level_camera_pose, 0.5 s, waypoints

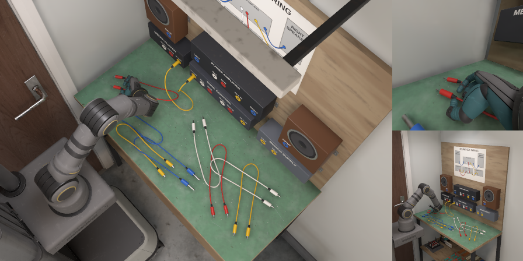R -279 1594 838, -67 73 15, 22 0 98, 9, tips 15 24 90, 15 55 91, 5 36 62. Base. Camera 1593, 0 92 39, 100 0 0
R430899459433573515522500598009t500500500i500500500m500500500 B500500500

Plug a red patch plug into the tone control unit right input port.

R430899459433573515522500598003t500504500i501494500
